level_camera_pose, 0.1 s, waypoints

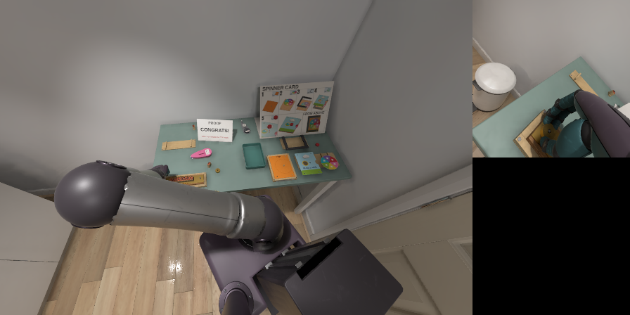R -365 748 363, 0 100 -1, -42 1 91, 16, tips 15 31 124, 24 62 125, 5 62 125, -10 43 56, -22 42 51. Base. Head -32 56. Camera 790, 0 83 56, 100 0 0
R409687341500600499458501591016t500500500i500500500m500500500r500500500l500500500 B500500500 E500500

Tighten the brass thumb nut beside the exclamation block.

R409687341500600499470501595002t503520493i499492497m500490496l501499502 B500501500
